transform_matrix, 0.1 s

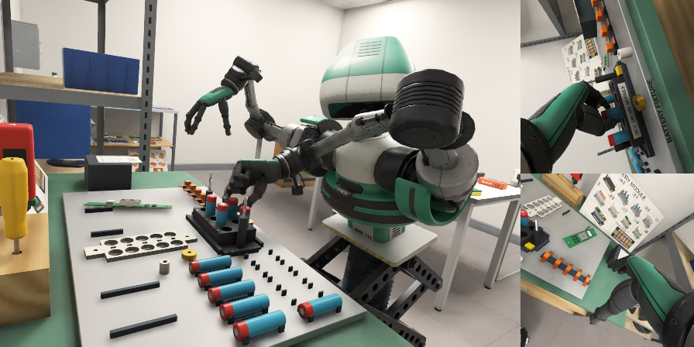R 421 -308 185, 0 0 -100, 100 0 0, 96, tips 15 -12 123, 21 106 124, 4 106 125, -13 107 122, -28 104 102. L 487 -2 72, 71 50 -50, -58 81 -1, 10, tips 15 -30 125, 15 -65 125, 7 -45 63, -10 -43 56, -22 -42 51. Base. Camera 821 587 313, -54 -81 -24, -84 52 13
right matrix: -0.001 1.000 -0.004 0.421 1.000 0.001 0.004 -0.308 0.004 -0.004 -1.000 0.185; gripper: 0.096; thumb: 0.015 -0.012 0.123; index: 0.021 0.106 0.124; middle: 0.004 0.106 0.125; ring: -0.013 0.107 0.122; little: -0.028 0.104 0.102
left matrix: -0.404 -0.580 0.707 0.487 -0.303 0.814 0.495 -0.002 -0.863 -0.014 -0.504 0.072; gripper: 0.010; thumb: 0.015 -0.030 0.125; index: 0.015 -0.065 0.125; middle: 0.007 -0.045 0.063; ring: -0.010 -0.043 0.056; little: -0.022 -0.042 0.051
base: 0.000 0.000 0.000

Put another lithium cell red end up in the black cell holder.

left gripper: 0.012; thumb: 0.015 -0.028 0.125; index: 0.015 -0.066 0.125; ring: -0.010 -0.042 0.056; little: -0.021 -0.041 0.052
